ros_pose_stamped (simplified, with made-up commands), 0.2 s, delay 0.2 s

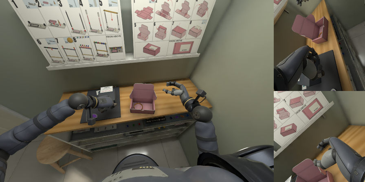R 475 -247 1023, 65 72 -24, 74 -67 0, 42, tips 15 19 124, 24 75 125, 6 76 126, -10 40 66, -21 39 59. L 450 121 898, 18 11 -98, -37 93 3, 11, tips 17 -28 107, 17 -65 108, 7 -44 74, -10 -40 66, -22 -39 59. Base. Head -9 49. Camera 127 -12 1421, 65 -10 -75, -15 -99 0
right_pose: {position: {x: 0.4751, y: -0.2474, z: 1.0226}, orientation: {x: -0.721, y: -0.319, z: -0.562, w: 0.248}}
right_gripper: {position: 0.0418}
right_thumb: {thumb_x: 0.0150, thumb_y: 0.0188, thumb_z: 0.1241}
right_index: {index_x: 0.0235, index_y: 0.0755, index_z: 0.1252}
right_middle: {middle_x: 0.0061, middle_y: 0.0756, middle_z: 0.1257}
right_ring: {ring_x: -0.0097, ring_y: 0.0405, ring_z: 0.0660}
right_little: {little_x: -0.0214, little_y: 0.0387, little_z: 0.0594}
left_pose: {position: {x: 0.4502, y: 0.1215, z: 0.8985}, orientation: {x: -0.188, y: 0.976, z: 0.035, w: 0.101}}
left_gripper: {position: 0.0111}
left_thumb: {thumb_x: 0.0171, thumb_y: -0.0284, thumb_z: 0.1069}
left_index: {index_x: 0.0173, index_y: -0.0653, index_z: 0.1082}
left_middle: {middle_x: 0.0067, middle_y: -0.0437, middle_z: 0.0742}
left_ring: {ring_x: -0.0099, ring_y: -0.0404, ring_z: 0.0661}
left_little: {little_x: -0.0215, little_y: -0.0390, little_z: 0.0594}
base: {forward: 0.0000, left: 0.0000, turn_left: 0.000}
head: {pan: -0.152, tilt: 0.852}

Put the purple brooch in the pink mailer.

right_gripper: {position: 0.0415}
right_thumb: {thumb_x: 0.0151, thumb_y: 0.0190, thumb_z: 0.1242}
right_index: {index_x: 0.0237, index_y: 0.0747, index_z: 0.1252}
right_ring: {ring_x: -0.0097, ring_y: 0.0405, ring_z: 0.0655}
right_little: {little_x: -0.0212, little_y: 0.0388, little_z: 0.0594}
left_pose: {position: {x: 0.4550, y: 0.1952, z: 0.8954}, orientation: {x: -0.331, y: 0.939, z: 0.035, w: 0.085}}
left_gripper: {position: 0.0106}
left_thumb: {thumb_x: 0.0171, thumb_y: -0.0285, thumb_z: 0.1069}
left_index: {index_x: 0.0171, index_y: -0.0652, index_z: 0.1081}
left_middle: {middle_x: 0.0067, middle_y: -0.0437, middle_z: 0.0744}
left_ring: {ring_x: -0.0099, ring_y: -0.0405, ring_z: 0.0662}
left_little: {little_x: -0.0213, little_y: -0.0389, little_z: 0.0594}
base: {forward: 0.0001, left: 0.0000, turn_left: 0.000}
head: {pan: -0.150, tilt: 0.850}
